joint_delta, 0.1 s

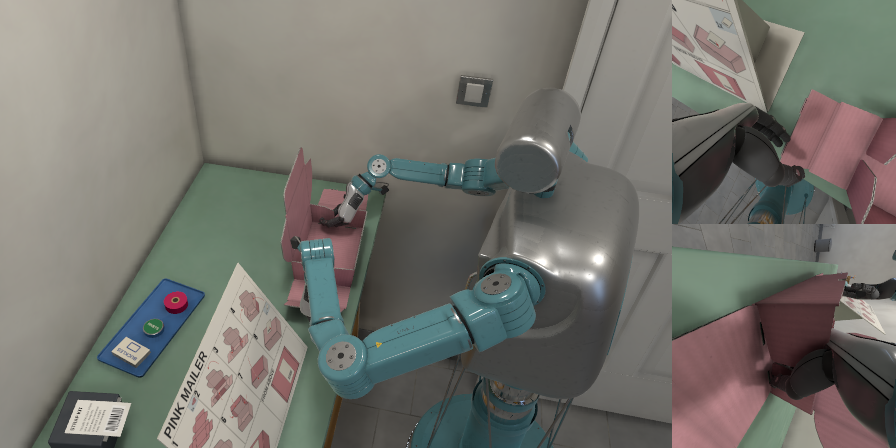R joints 44 26 -34 70 77 -55 -119, 625 -163 841, 74 13 -66, -29 95 -13, 0, tips 16 38 123, 21 50 125, 3 49 124. L joints 70 42 -71 103 74 -91 139, 466 155 902, -9 -65 -75, -10 -74 66, 43, tips 15 -17 125, 21 -73 125, 4 -77 125. Torso joints 309. Base. Camera 19 1036 2085, 32 -66 -68, -90 -44 1

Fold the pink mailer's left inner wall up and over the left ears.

R495496501488503508481500t503539477i497475486m501493496 L512475504489506490509498t500500500i500502500m500500500 B500500500
